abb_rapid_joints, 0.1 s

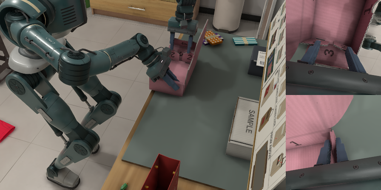R joints 90 32 -104 107 -142 71 -89, 560 -98 55, 72 -1 -69, -1 -100 0, 14. L joints 92 31 -93 85 98 -80 -37, 520 106 78, 2 -17 -98, -100 0 -2, 60. Torso joints 301. Base. Camera 755 -1030 851, -25 70 -67, 94 33 0
T_ROB_R: MoveAbsJ [89.9,31.6,-104.2,107.4,-142.1,71.3,-89.3], vmax, fine, tool0;
T_ROB_R: g_MoveTo 13.6;
T_ROB_L: MoveAbsJ [92.4,31.1,-92.6,84.9,97.5,-80.4,-36.8], vmax, fine, tool0;
T_ROB_L: g_MoveTo 60.0;
Set_torso [301.1];
Set_base [0.0,0.0,0.0];

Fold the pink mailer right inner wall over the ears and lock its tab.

T_ROB_R: MoveAbsJ [88.7,32.4,-104.8,106.5,-141.6,68.6,-90.5], vmax, fine, tool0;
T_ROB_R: g_MoveTo 9.0;
T_ROB_L: MoveAbsJ [91.8,30.7,-92.9,84.0,97.9,-80.6,-37.3], vmax, fine, tool0;
T_ROB_L: g_MoveTo 60.7;
Set_torso [299.9];
